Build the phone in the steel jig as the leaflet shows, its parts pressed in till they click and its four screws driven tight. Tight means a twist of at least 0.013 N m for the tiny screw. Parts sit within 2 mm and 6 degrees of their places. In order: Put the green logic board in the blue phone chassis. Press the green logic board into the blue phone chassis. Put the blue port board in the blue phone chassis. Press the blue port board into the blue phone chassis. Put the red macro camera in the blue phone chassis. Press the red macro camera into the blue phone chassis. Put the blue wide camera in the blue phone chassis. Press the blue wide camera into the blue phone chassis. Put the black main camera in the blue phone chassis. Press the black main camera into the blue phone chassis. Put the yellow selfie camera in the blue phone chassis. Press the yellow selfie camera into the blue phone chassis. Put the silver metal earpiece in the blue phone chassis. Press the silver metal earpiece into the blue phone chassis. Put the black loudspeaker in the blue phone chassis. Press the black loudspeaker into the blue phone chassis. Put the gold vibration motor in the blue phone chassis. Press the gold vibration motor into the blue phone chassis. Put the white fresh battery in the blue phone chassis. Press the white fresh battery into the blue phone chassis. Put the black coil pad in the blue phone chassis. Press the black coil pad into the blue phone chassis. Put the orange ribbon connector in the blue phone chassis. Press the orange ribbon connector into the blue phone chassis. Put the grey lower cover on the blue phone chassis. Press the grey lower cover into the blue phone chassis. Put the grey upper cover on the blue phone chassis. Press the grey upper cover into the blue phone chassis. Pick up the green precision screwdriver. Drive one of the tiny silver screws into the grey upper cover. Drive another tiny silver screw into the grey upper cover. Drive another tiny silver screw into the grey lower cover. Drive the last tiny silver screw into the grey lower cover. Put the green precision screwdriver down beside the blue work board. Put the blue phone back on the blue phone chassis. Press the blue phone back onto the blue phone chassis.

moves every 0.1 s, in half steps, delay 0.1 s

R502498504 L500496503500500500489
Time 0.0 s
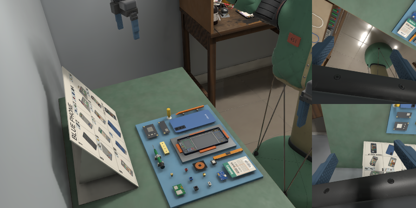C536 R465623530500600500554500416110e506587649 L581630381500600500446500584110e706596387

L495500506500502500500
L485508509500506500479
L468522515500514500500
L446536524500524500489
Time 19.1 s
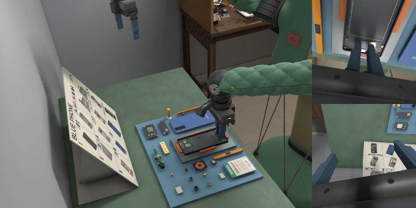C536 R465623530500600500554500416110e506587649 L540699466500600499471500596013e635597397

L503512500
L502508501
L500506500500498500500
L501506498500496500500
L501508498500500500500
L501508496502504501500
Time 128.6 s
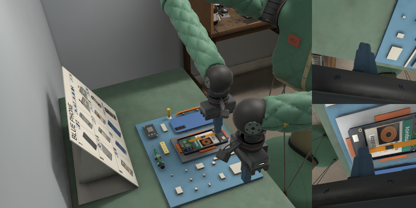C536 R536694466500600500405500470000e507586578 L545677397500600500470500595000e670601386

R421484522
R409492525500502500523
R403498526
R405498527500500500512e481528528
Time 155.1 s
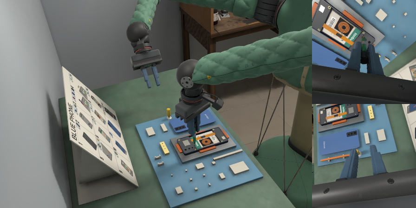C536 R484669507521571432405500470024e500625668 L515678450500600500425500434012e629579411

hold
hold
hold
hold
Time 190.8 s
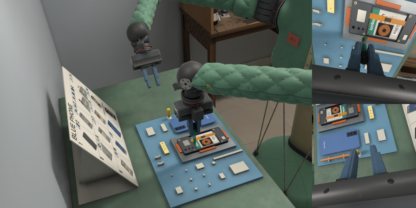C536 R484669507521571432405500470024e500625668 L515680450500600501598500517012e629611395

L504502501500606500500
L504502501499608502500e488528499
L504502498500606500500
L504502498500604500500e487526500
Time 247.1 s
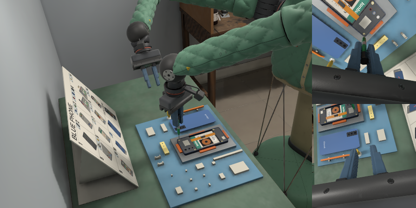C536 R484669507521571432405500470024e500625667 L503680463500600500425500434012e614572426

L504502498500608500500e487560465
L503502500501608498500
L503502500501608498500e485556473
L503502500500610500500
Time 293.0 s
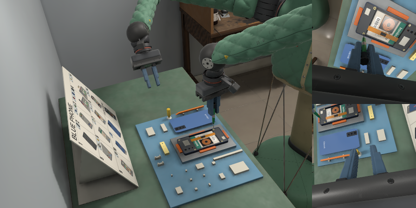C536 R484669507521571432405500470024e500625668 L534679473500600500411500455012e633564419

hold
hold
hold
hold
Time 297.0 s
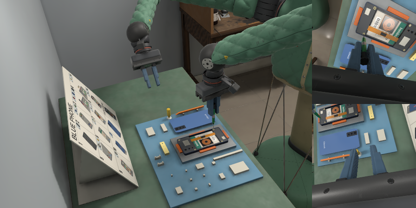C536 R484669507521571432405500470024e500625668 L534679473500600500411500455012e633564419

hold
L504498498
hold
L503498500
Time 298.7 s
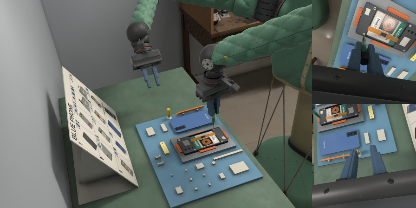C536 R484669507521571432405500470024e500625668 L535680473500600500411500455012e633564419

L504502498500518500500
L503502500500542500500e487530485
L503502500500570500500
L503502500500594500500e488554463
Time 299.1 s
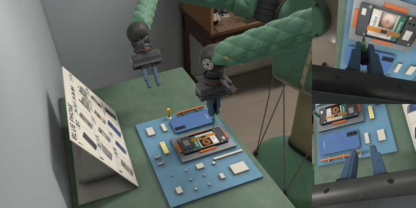C536 R484669507521571432405500470024e500625667 L535680473500600500403500476012e633566417

L504502498501606498500
L504502498501606498500e489558466
L504502501500608500500
L504502501500608500500e488552473
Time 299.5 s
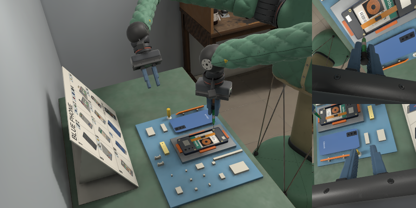C536 R484669507521571432405500470024e500625667 L535680472500600500414500552012e633576409

L503502500500608500500
L503502500501608498500e487550477
L504502498501608498500
L504502501500608500500e486546482
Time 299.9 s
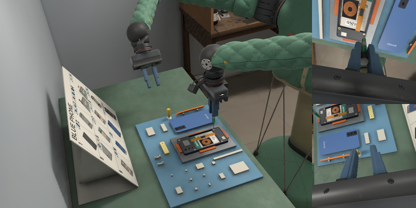C536 R484669507521571432405500470024e500625668 L534680473500600500478500598012e634585404

L506502499500608500500
L504502498500606500500e488542486
L503502500500608500500
L503502500500608500500e486540489
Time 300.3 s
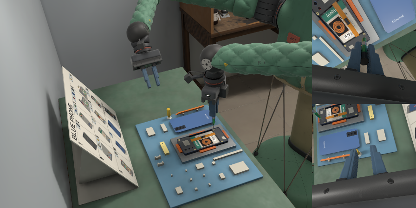C536 R484669507521571432405500470024e500625668 L535680472500600500556500583012e634593399

L503502500500608500500
L503502500500610500500e487538490
L503502500500606500500
L504502501500606500500e488536493
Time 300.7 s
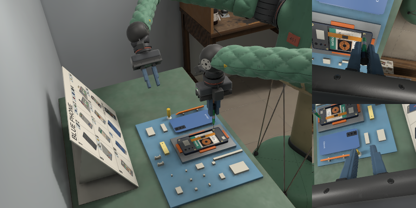C536 R484669507521571432405500470024e500625668 L534680473500600500599500516012e633600397

L506502499500608500500
L504502498500608500500e491534493
L504502498500608500500
L503502500498606499500e485532496
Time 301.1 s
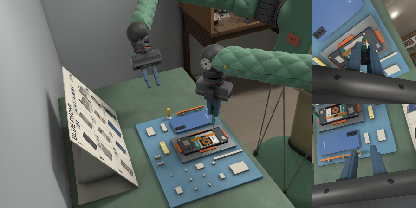C536 R484669507521571432405500470024e500625668 L535680473500600500579500439012e633606395

L503502500498606499500
L503502500500608500500e491530495
L503502500500606500500
L504502501500602500500e490528497
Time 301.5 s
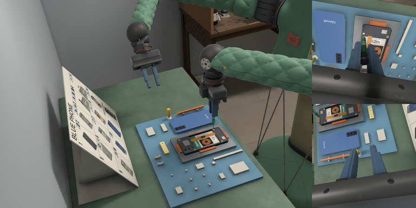C536 R484669507521571432405500470024e500625668 L534680473500600500511500401012e632611393

L506500499501570498500
L504502498501536498500
L503502500500520500500
L503502500500516500500
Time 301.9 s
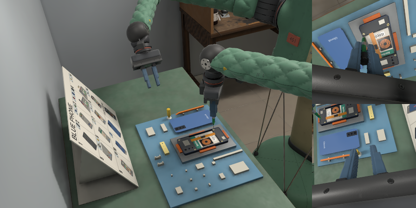C536 R484669507521571432405500470024e500625668 L535680473500600500467500405012e632614393

L503502500500516500500
L503502500500516500500
L504502498500514500500
L504502498500516500500
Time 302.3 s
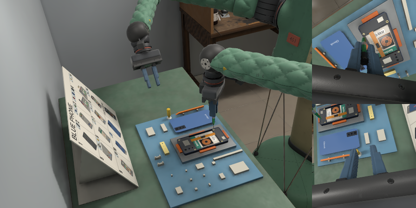C536 R484669507521571432405500470024e500625668 L535680473500600500457500410012e632615392

L503502500500516500500e494506501
L503500500500516500500
L503502500500514500500
L503502500500514500500e488530499
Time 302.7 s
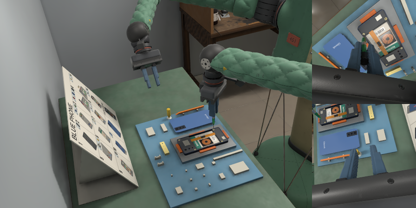C536 R484669507521571432405500470024e500625668 L535680473500600500446500416012e632616392

L503502502500514500500e482584491
L503500500500512500500e480626487
L504502495e486598492
hold
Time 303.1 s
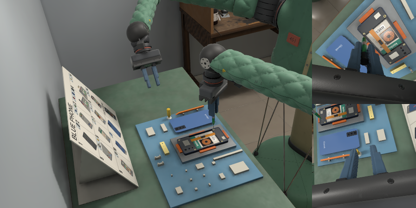C536 R484669507521571432404500470024e500625668 L534680473500600500439500421012e630630391

hold
hold
L503494500
L503490500501498498500
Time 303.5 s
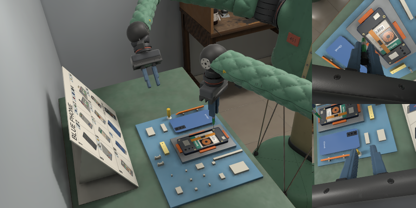C536 R484669507521571432405500470024e500625668 L535680473500600499439499421012e630634390

L502490497502486501500
L502494497500466500500
L503496500500436500500
L502498501500412500500
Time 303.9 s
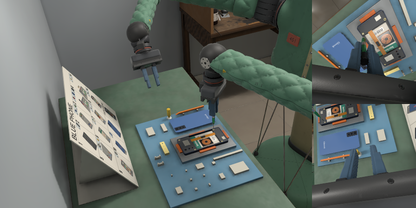C536 R484669507521571432405500470024e500625668 L534679472500600500455500411012e630633390

L503498500499400502500e495494503
L503498500499398502500
L503496500500398500500e495492503
L503496500500398500500
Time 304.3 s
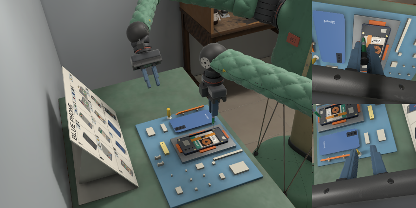C536 R484669507521571432405500470024e500625668 L534679472500600500529500404012e630632390

L503496500500400500500e495492503
L503498500500398500500
L503496500500398500500e495492503
L503496500499398502500
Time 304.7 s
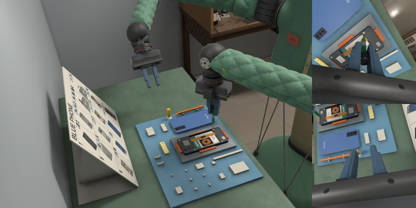C536 R484669507521571432405500470024e500625668 L534679472501600500588499453012e630629391

L503496500499398502500e493490505
L503498500500398500500
L503496500500400500500e495492503
L503498500500398500500
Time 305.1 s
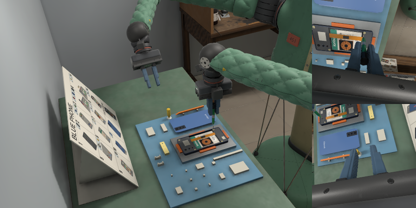C536 R484669507521571432405500470024e500625668 L534679472500600500596500528012e631625391

L503498500500396500500e493490505
L503498500500398500500
L503496500500398500500e498486503
L503496500500396500500
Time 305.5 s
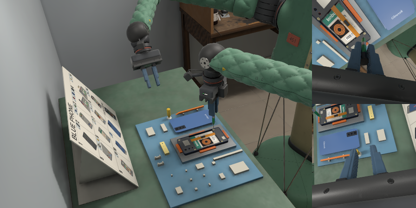C536 R484669507521571432405500470024e500625668 L534679472501600500548500588012e631622391

L503496500499398502500
L503498500499396502500e498488503
L503498500502396501500
L503496500502398501500
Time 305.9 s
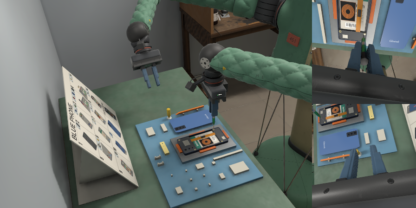C536 R484669507521571432405500470024e500625668 L534679472500600500472500596012e631618392

L504498498500396500500e495486506
L503496500500396500500
L503494500500398500500
L503498500500396500500e495484506
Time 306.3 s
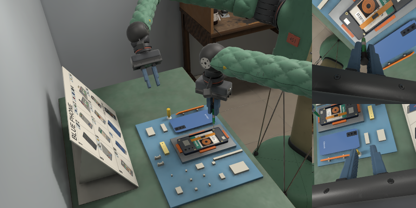C536 R484669507521571432405500470024e500625668 L534679472500600500412500548012e632614393

L503498500499398502500
L503496500499398502500
L503496500500396500500e493482509
L503496500500406500500
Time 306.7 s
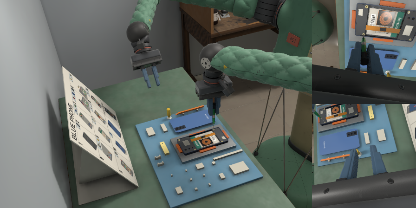C536 R484669507521571432405500470024e500625668 L534679472500600500404500472012e633610394

L503498500500442500500
L503498500500478500500
hold
hold
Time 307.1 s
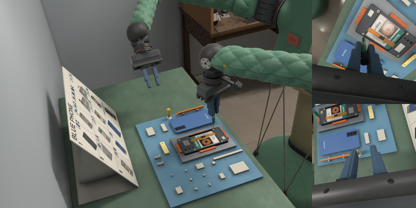C536 R484669507521571432405500470024e500625668 L534679472500600500420500440012e633606395

L503498500
L503500500
L504502501
hold
L503500500
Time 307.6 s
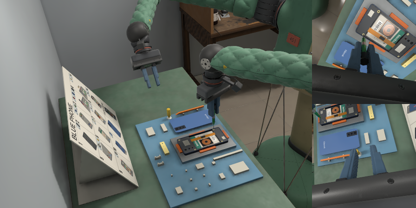C536 R484669507521571432405500470024e500625668 L535680472500600500420500440012e633606395

hold
hold
L503494500
L503492500
L503492500
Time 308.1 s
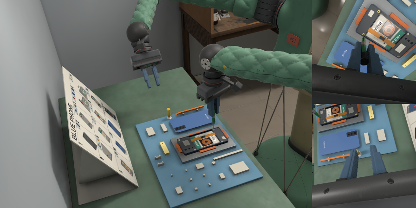C536 R484669507521571432405500470024e500625668 L535679472500600500420500440012e633606395

hold
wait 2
L503500500
L503502500
L503502500
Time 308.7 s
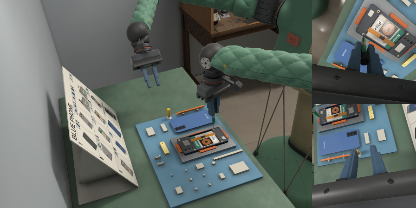C536 R484669507521571432405500470024e500625668 L535679472500600500420500440012e633606395

L503502500
hold
hold
L503496500
L503492500
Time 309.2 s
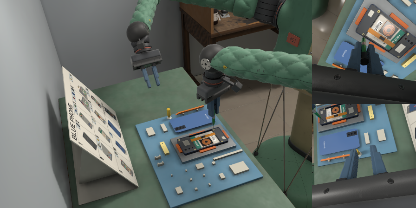C536 R484669507521571432405500470024e500625668 L535680472500600500420500440012e633607395

L503492500
hold
hold
L503498500
L502500501
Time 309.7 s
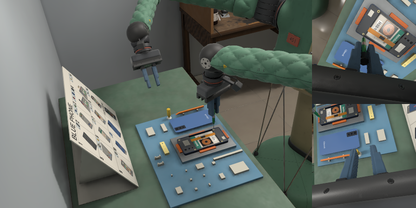C536 R484669507521571432405500470024e500625668 L535679472500600500420500440012e633606395

L502502501
hold
hold
L504498501
hold
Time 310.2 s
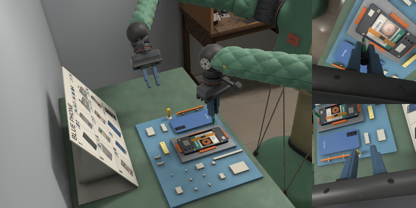C536 R484669507521571432405500470024e500625668 L534680472500600500420500440012e632607395

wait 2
L504498501
L503498500
L502498497
L501498498
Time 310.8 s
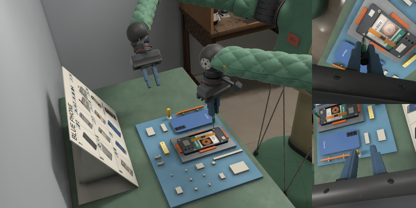C536 R484669507521571432405500470024e500625668 L535680473500600500420500440012e632607395

L502498501
L503498500
L504498498
hold
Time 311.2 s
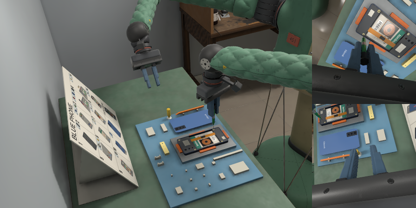C536 R484669507521571432405500470024e500625668 L534680472500600500420500440012e632607395

L503498500
hold
L506498499
hold
L503498500
hold
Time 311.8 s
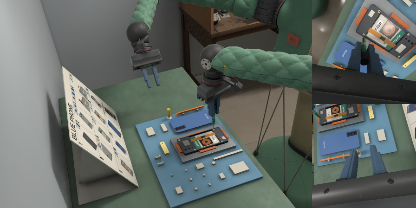C536 R484669507521571432405500470024e500625668 L535680472500600500420500440012e633607394

hold
hold
L502500501
L502502501500504500500
L502502501502520501500e490508503
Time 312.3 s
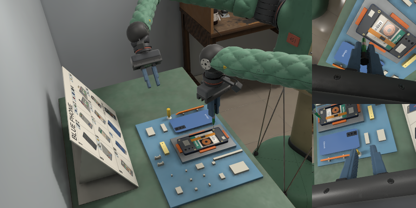C536 R484669507521571432405500470024e500625668 L535680473501600500420500440012e632607395

L503502500502540501500
L504502501500570500500
L503502500500596500500e488530496
L503502500500606500500
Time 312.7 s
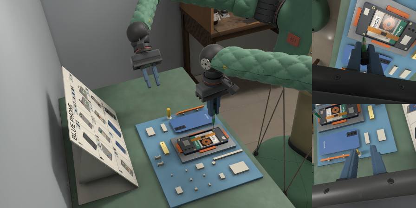C536 R484669507521571432405500470024e500625668 L535680473500600500406500467012e632609394

L503502500500606500500
L503502500500606500500e491530495
L504502498500608500500
L503502500500610500500e490530497
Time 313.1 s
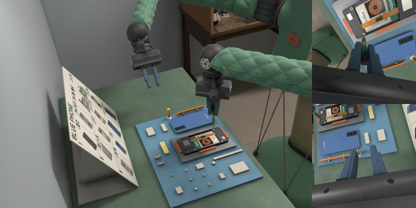C536 R484669507521571432405500470024e500625668 L534680473500600500410500545012e632613393

L503502500500606500500
L504502498501608498500e492526497
L504502498501606498500
L503502500500608500500e491526498
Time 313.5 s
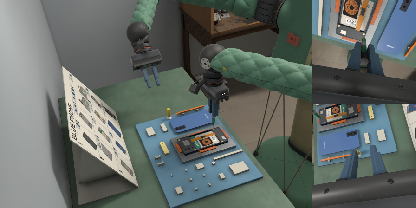C536 R484669507521571432405500470024e500625668 L535680473500600500471500596012e631618392

L503502500500608500500
L503502500500608500500e491526498
L502502497500608500500
L502502497500606500500e494522498
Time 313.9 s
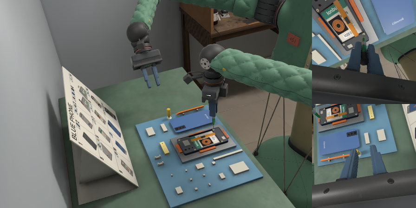C536 R484669507521571432405500470024e500625668 L535680473500600500551500586012e631622391

L503502500500606500500
L503502500500608500500
L503502500500608500500e494524498
L504502498502610501500
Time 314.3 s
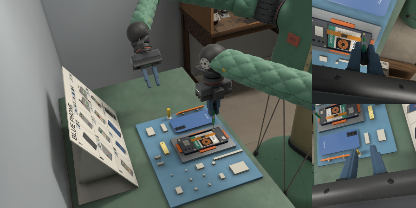C536 R484669507521571432405500470024e500625668 L535680473500600499597500524012e630626391

L504502498500606500500e492522501
L503502500500606500500
L503502500500608500500e492522501
L501502498500606500500
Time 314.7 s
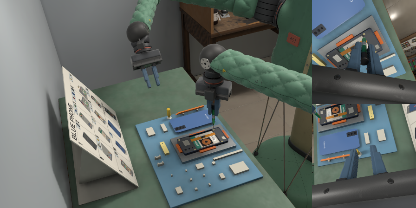C536 R484669507521571432405500470024e500625668 L535680473500600499583500445012e630629391

L501502498500610500500e496518499
L504502498500608500500
L504502498500610500500
L504502498500608500500e494518501
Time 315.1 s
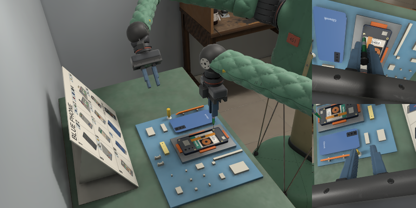C536 R484669507521571432405500470024e500625668 L534680473500600500518500402012e630631390

L504502498500600500500
L503502500500564500500
hold
hold
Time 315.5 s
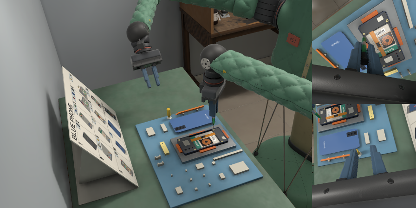C536 R484669507521571432405500470024e500625668 L535680473500600500452500412012e630634390

hold
L504496498
L504490498500498500500
L501490498500486500500
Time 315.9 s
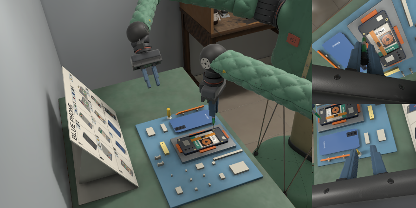C536 R484669507521571432405500470024e500625668 L535680473500600500451500413012e629634390

L501492498500466500500
L503494500500436500500e496492502
L504498501500410500500
L503496500500402500500
